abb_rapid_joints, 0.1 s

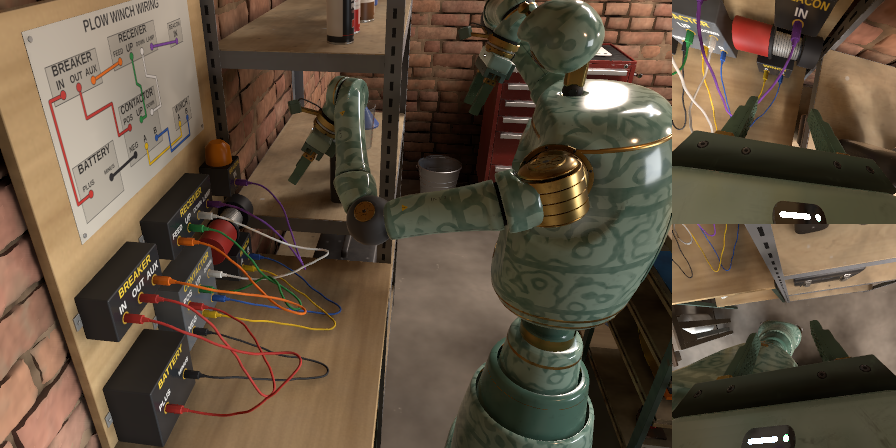R joints 131 36 -66 135 -98 118 -133, 263 -105 419, 32 12 -94, 35 -94 0, 70. L joints 76 16 -47 94 97 -152 123, 592 137 292, 52 14 -85, 26 -97 0, 70. Torso joints 354. Base. Camera 64 1118 794, 35 -79 -50, -92 -40 0
T_ROB_R: MoveAbsJ [131.2,36.0,-66.3,135.4,-98.1,117.9,-133.1], vmax, fine, tool0;
T_ROB_R: g_MoveTo 70.3;
T_ROB_L: MoveAbsJ [75.8,16.1,-46.8,93.9,97.0,-152.0,123.3], vmax, fine, tool0;
T_ROB_L: g_MoveTo 70.2;
Set_torso [354.5];
Set_base [0.0,0.0,0.0];

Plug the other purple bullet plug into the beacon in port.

Stop;
